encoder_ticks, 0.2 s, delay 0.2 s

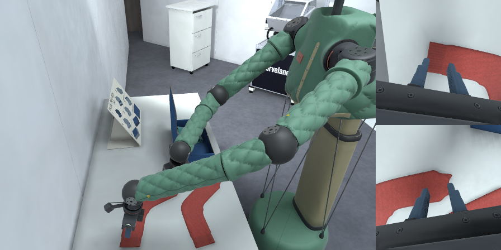R joints 55 -5 -72 64 35 -100 126, 812 216 76, 13 -26 -96, -90 -43 0, 36. L joints 79 38 -109 53 97 -52 5, 1009 471 75, 20 -4 -98, -17 -99 0, 36. Torso joints 853. Base. Camera 885 1196 1013, -12 -83 -55, -99 14 0
2672,1995,1230,2773,2451,907,3479,36,2944,2482,812,2649,3153,1458,2110,36,853,0,0,2048

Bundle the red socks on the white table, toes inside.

2665,1988,1227,2751,2443,926,3473,36,2927,2472,819,2629,3152,1467,2102,36,853,0,0,2048
